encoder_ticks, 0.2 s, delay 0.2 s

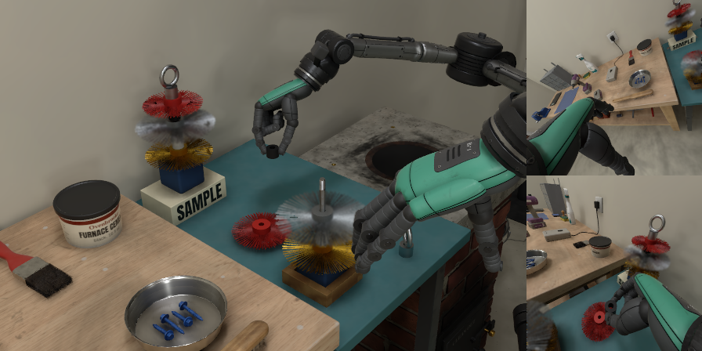R joints 108 54 -77 93 92 -57 45, 645 -141 175, -4 52 -85, 100 8 1, 8, tips 15 32 124, 15 63 125, 7 45 62, -10 42 56, -22 42 51. L joints 168 83 -87 103 100 -116 23, 361 403 385, 0 0 -100, -100 0 0, 96, tips 15 12 123, 21 -106 124, 4 -106 125, -13 -107 122, -28 -104 102. Torso joints 132. Base. Camera 379 930 793, 22 -82 -52, -97 -23 -5
3282,2663,1168,3101,3098,1401,2561,8,15,32,124,15,63,125,7,45,62,-10,42,56,-22,42,51,3954,2989,1057,3225,3187,734,2312,96,15,12,123,21,-106,124,4,-106,125,-13,-107,122,-28,-104,102,132,0,0,2048

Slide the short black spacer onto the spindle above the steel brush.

3318,2581,1215,3114,3235,1324,2441,0,16,47,120,17,49,120,7,45,62,-11,42,56,-21,41,52,3954,2990,1057,3226,3187,734,2312,96,15,12,123,21,-106,124,4,-106,125,-13,-107,122,-28,-104,102,133,0,0,2048
